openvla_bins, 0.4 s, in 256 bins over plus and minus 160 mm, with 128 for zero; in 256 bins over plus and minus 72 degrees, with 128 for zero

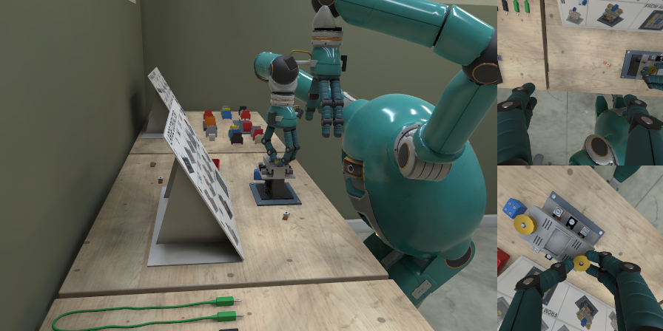R 81 -18 1067, -3 94 33, 73 24 -64, 15, tips 0 -17 144, 12 16 147, -12 15 146. L 146 -91 811, -3 95 32, -14 -32 94, 126, tips 0 75 145, 12 -74 147, -12 -74 147. Base. Camera 443, 3 -95 -32

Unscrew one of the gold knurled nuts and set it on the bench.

128 128 127 131 49 101 1 128 129 128 128 128 128 128 128 128 128 128 128 128 128 128 255 128 128 128 128 128 128 128 128 128 128 128 128
